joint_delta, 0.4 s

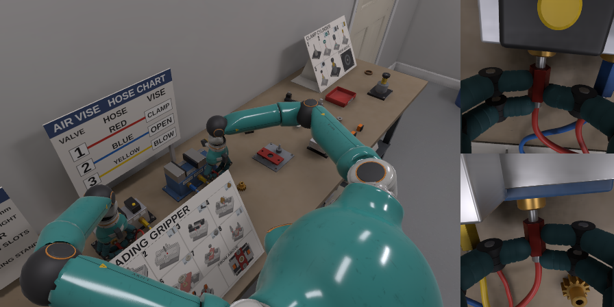R joints 93 56 -74 88 -92 82 -35, 548 -183 40, 4 1 -100, -3 -100 -1, 6, tips 0 -13 129, 12 11 130, -12 9 130. L joints 117 59 -115 87 -68 62 -45, 543 232 41, 0 1 -100, 5 -100 -1, 6, tips 0 13 129, 12 -11 131, -12 -9 131. Torso joints 447. Base. Camera -42 369 884, 51 -54 -67, -73 -68 -1

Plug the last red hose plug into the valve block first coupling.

R503486500466499500481494t500519486i500483490m500485490 L491486507464508507480494t500480486i500517489m500516490
